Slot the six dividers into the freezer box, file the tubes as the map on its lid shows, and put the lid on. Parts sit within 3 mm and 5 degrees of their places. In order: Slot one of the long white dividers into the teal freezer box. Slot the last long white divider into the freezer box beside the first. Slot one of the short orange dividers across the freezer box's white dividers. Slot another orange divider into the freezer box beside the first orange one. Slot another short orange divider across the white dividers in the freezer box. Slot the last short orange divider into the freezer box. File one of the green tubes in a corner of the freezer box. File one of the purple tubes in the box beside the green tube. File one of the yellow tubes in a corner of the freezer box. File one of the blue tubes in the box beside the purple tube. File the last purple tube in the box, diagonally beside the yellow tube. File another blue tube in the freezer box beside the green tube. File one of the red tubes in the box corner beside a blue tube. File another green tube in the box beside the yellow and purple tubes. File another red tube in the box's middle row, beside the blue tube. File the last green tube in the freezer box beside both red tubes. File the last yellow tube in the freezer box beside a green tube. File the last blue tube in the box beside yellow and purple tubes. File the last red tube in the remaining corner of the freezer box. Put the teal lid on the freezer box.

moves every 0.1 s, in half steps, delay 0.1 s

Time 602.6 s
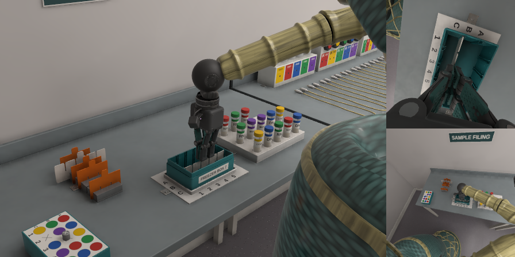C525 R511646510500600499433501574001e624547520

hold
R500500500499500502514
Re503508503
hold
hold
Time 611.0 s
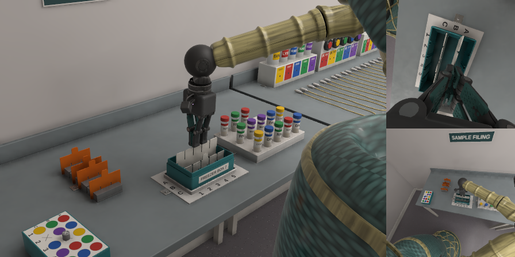C525 R506640516500600499433501574001e621548520

R500524500e496510505
R500512500
hold
hold
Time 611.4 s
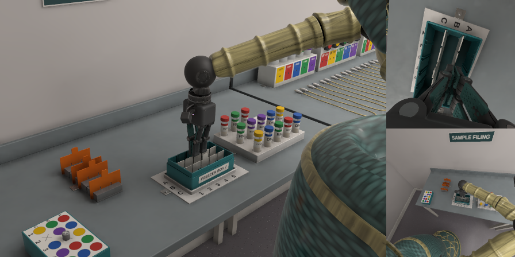C525 R506646516500600499433501574001e621551521

hold
hold
hold
R498500499
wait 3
R498498499500500500514
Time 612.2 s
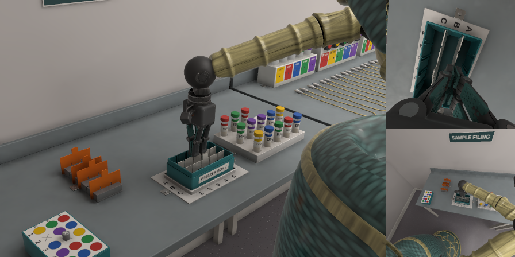C525 R506646516500600499433501574001e620551521

hold
hold
hold
R500498500
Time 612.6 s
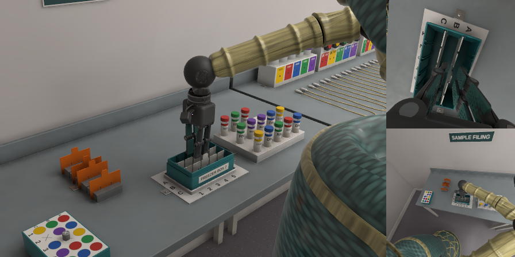C525 R505646516500600499433501574020e620551521

R500482500
R495466496
R470452483e476480491
R438452468e445478489
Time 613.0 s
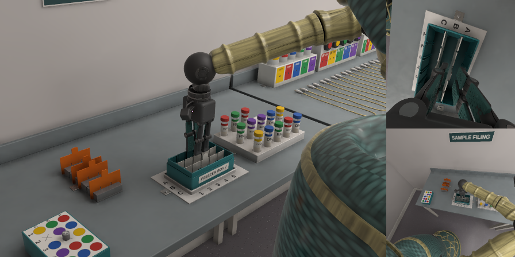C525 R505643516499600499433501574020e621549520

R411470457e415482488
R401490451e399490488
R398498449e393496486
R399500450e394500482
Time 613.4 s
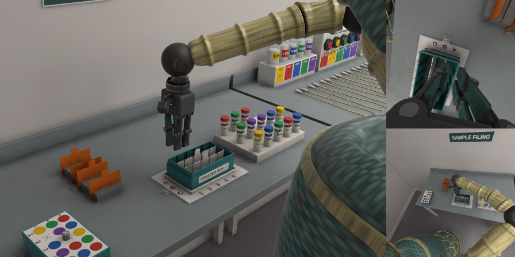C525 R486636506500600499433501574020e598545517

R398500449e395502477
R396500450e396504473
R396500450e399508470
R398502449e401512467
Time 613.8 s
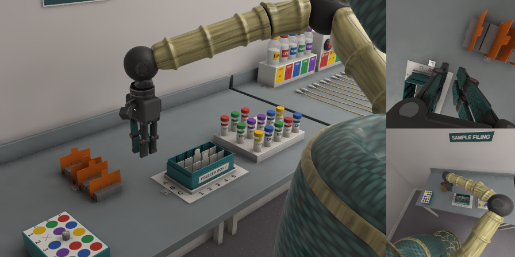C525 R463636496500600499433501574020e576546511

R399506450e402516465
R408514455e409520466
R435524469
R466528485
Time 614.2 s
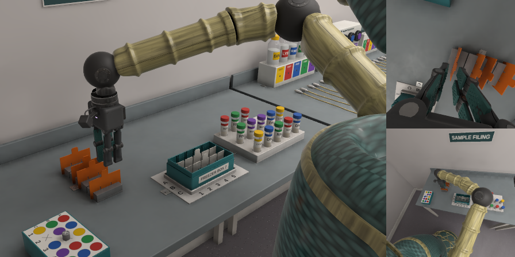C525 R443638485501600498433501574020e557550504

R488518496
hold
hold
R500512500
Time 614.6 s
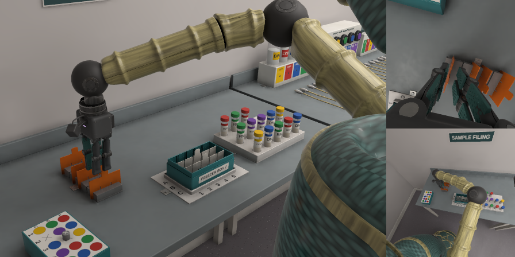C525 R440641484500600499433501574020e555551504

R500524500
R500530500
R500524500e496516505
R500514500
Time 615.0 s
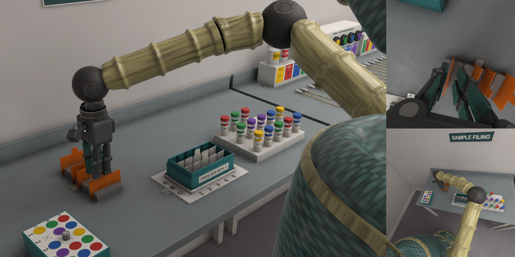C525 R440645484500600499433501574020e554552504

hold
R500500500
R501500498500500500480
hold
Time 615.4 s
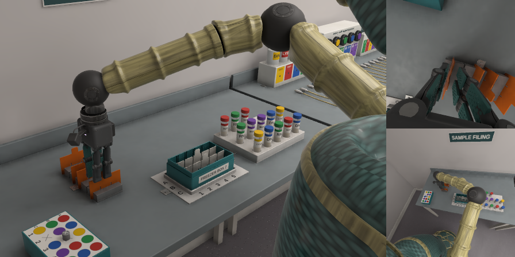C525 R440647484500600499433501574020e554554505

hold
hold
hold
hold
R500484500
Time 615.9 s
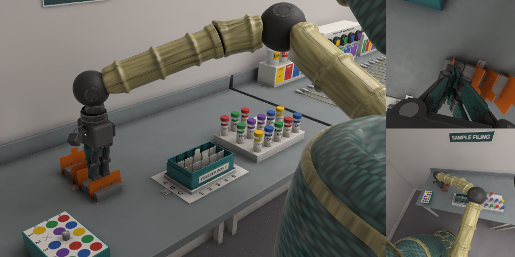C525 R440647484500600499433501574001e554554505

R500466500
R498442499e508474493
R501422498500502500500e513468493
R515410507500516500500e526452490
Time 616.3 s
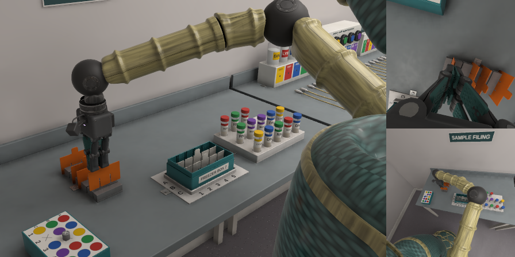C525 R440636484500600499433501574001e556549503

R534414512500534500500e542444493
R561438523500556500500e563444502
R583468533498572499500e579448507
R593490541498578499500e583452508
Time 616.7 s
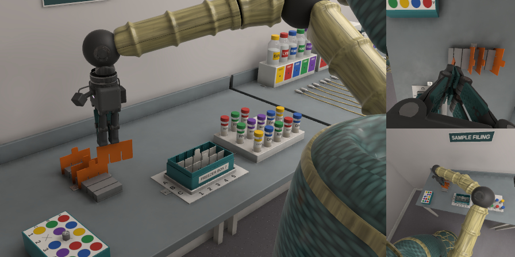C525 R452623489499600499466501594001e569537503

R593496541500580497500e582454504
R591500537500580497500e578456498
R589500536500580500500e578456496
R592500538500580500500e580458493
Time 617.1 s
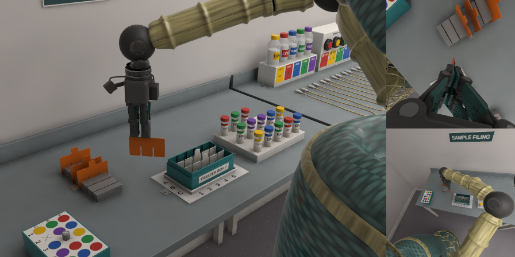C525 R472622497499600499524501597001e587527503

R597500539498578499500e580460490
R594504539500566497500e577468490
R586508536500554497500e570476492
R561518526500534497500e545490498
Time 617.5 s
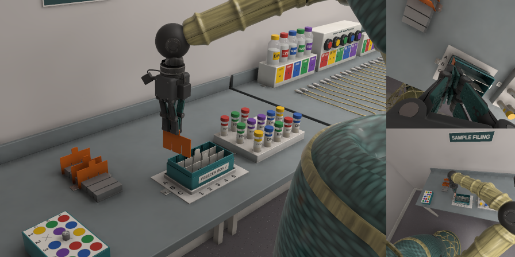C525 R492623506499600499568501573001e604520502

R533522513500518500500
R511516506
R503506500501502498500
hold
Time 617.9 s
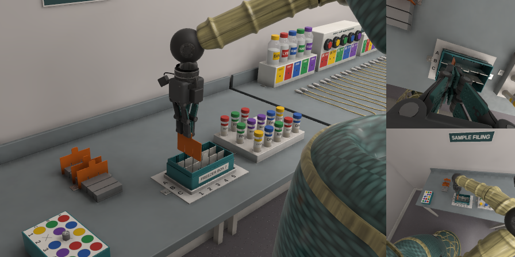C525 R496627508499600499574501567001e607520502

hold
R497512500
R497526500
R497530500
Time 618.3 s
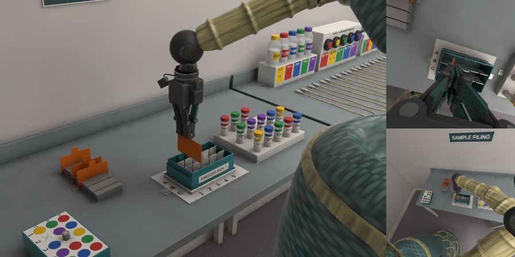C525 R496628507500600499574501567001e606520502

R498524499
R500526500e494514511
R500532500
R499548502
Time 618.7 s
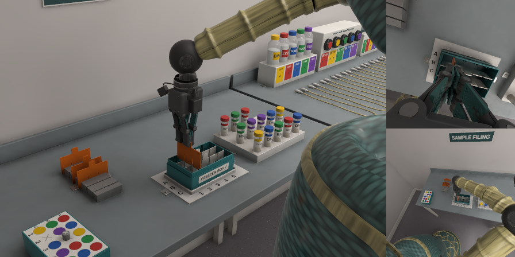C525 R496636508500600499574501567001e604523504

R498554499
R498546499e486520512
R500530500
R501516498
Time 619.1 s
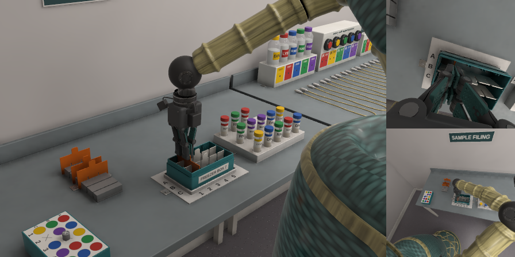C525 R496645507500600499574501567001e601526505

R501504498
hold
hold
R500500500500500500514
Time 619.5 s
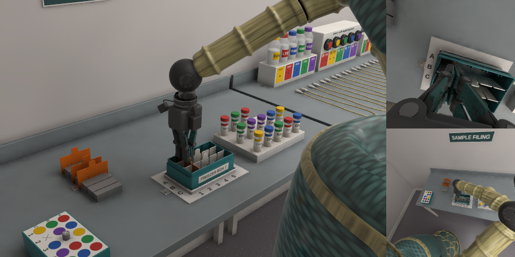C525 R496646507500600499574501567001e600527506

hold
hold
hold
hold
hold
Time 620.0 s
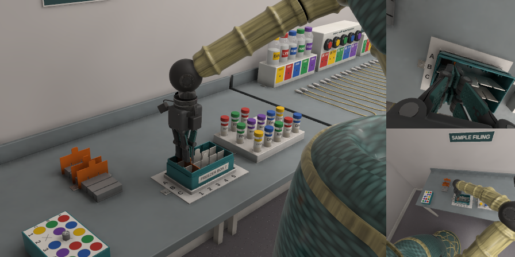C525 R496646507500600499574501567018e600527506

hold
hold
R500496500
R500484500
R494468498500496500500
